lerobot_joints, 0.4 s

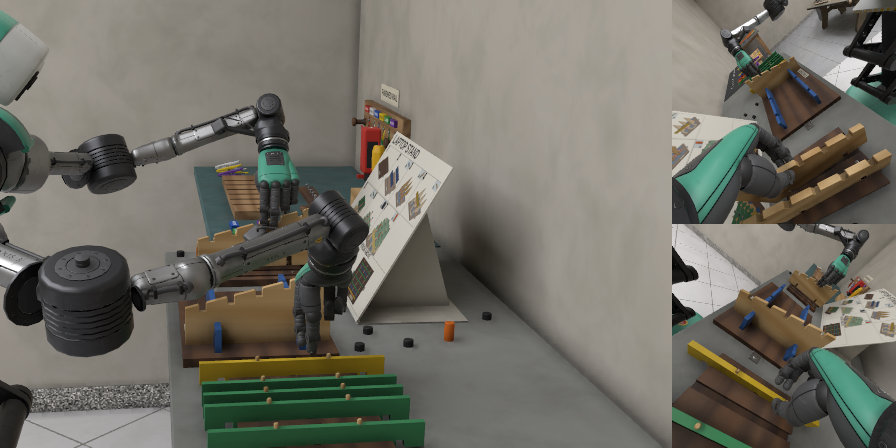R joints 90 46 -65 78 109 -82 -60, 585 -176 59, 0 0 -100, 1 100 0, 18, tips 15 30 125, 24 63 126, 7 63 125, -10 40 66, -21 39 59. L joints 86 50 -44 61 101 -105 -76, 583 345 105, 0 0 -100, 0 100 0, 4, tips 15 -37 124, 23 -56 126, 6 -55 125, -10 -40 61, -21 -40 55. Torso joints 146. Base. Camera 380 -1444 531, 18 96 -23, 98 -18 3
{"right_j1.pos": 89.6, "right_j2.pos": 45.5, "right_j3.pos": -65.5, "right_j4.pos": 77.8, "right_j5.pos": 108.6, "right_j6.pos": -82.2, "right_j7.pos": -60.0, "right_grip.pos": 19, "right_thumb_x.pos": 14.7, "right_thumb_y.pos": 30.4, "right_thumb_z.pos": 124.6, "right_index_x.pos": 24.1, "right_index_y.pos": 63.2, "right_index_z.pos": 125.8, "right_middle_x.pos": 6.5, "right_middle_y.pos": 63.2, "right_middle_z.pos": 125.1, "right_ring_x.pos": -9.8, "right_ring_y.pos": 40.4, "right_ring_z.pos": 66.1, "right_little_x.pos": -21.4, "right_little_y.pos": 38.5, "right_little_z.pos": 59.5, "left_j1.pos": 85.9, "left_j2.pos": 49.7, "left_j3.pos": -44.0, "left_j4.pos": 61.1, "left_j5.pos": 101.1, "left_j6.pos": -104.9, "left_j7.pos": -76.3, "left_grip.pos": 4, "left_thumb_x.pos": 15.0, "left_thumb_y.pos": -36.7, "left_thumb_z.pos": 124.3, "left_index_x.pos": 23.0, "left_index_y.pos": -56.0, "left_index_z.pos": 125.7, "left_middle_x.pos": 6.0, "left_middle_y.pos": -55.3, "left_middle_z.pos": 125.5, "left_ring_x.pos": -9.6, "left_ring_y.pos": -40.1, "left_ring_z.pos": 60.7, "left_little_x.pos": -20.8, "left_little_y.pos": -39.6, "left_little_z.pos": 55.0, "t1.pos": 146.1, "forward.pos": 0.0, "left.pos": 0.0, "turn_left.pos": 0.0}

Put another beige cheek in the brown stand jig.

{"right_j1.pos": 89.5, "right_j2.pos": 45.5, "right_j3.pos": -65.5, "right_j4.pos": 77.8, "right_j5.pos": 108.6, "right_j6.pos": -82.2, "right_j7.pos": -60.1, "right_grip.pos": 19, "right_thumb_x.pos": 14.7, "right_thumb_y.pos": 30.2, "right_thumb_z.pos": 124.7, "right_index_x.pos": 24.1, "right_index_y.pos": 63.3, "right_index_z.pos": 125.8, "right_middle_x.pos": 6.5, "right_middle_y.pos": 62.6, "right_middle_z.pos": 125.1, "right_ring_x.pos": -9.8, "right_ring_y.pos": 40.4, "right_ring_z.pos": 65.6, "right_little_x.pos": -21.1, "right_little_y.pos": 38.6, "right_little_z.pos": 59.5, "left_j1.pos": 88.1, "left_j2.pos": 47.4, "left_j3.pos": -44.5, "left_j4.pos": 73.1, "left_j5.pos": 103.6, "left_j6.pos": -102.6, "left_j7.pos": -61.4, "left_grip.pos": 0, "left_thumb_x.pos": 16.7, "left_thumb_y.pos": -52.9, "left_thumb_z.pos": 118.6, "left_index_x.pos": 21.6, "left_index_y.pos": -47.8, "left_index_z.pos": 122.7, "left_middle_x.pos": 5.5, "left_middle_y.pos": -46.8, "left_middle_z.pos": 121.6, "left_ring_x.pos": -9.6, "left_ring_y.pos": -41.0, "left_ring_z.pos": 56.9, "left_little_x.pos": -21.0, "left_little_y.pos": -40.3, "left_little_z.pos": 52.3, "t1.pos": 146.2, "forward.pos": 0.0, "left.pos": -0.1, "turn_left.pos": 0.0}
